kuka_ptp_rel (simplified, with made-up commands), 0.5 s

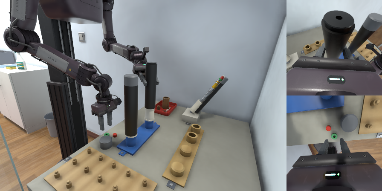R joints -23 6 -10 91 -3 -67 28, 286 -188 53, 0 0 -100, -26 -97 0, 38. L joints -5 13 -32 95 -20 -20 7, 465 -60 249, 57 -67 -48, -76 -65 0, 53. Torso joints 929. Base. Camera 617 -699 420, -27 90 -34, 96 29 3

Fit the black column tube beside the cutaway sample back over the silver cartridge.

R: PTP_REL {A1 -0.03, A2 0.01, A3 -0.03, A4 0.16, A5 0.03, A6 -0.13, A7 0.01}
L: PTP_REL {A1 1.25, A2 -1.37, A3 -1.06, A4 -9.41, A5 1.61, A6 7.12, A7 -2.95}
L: GRIP(42.6)
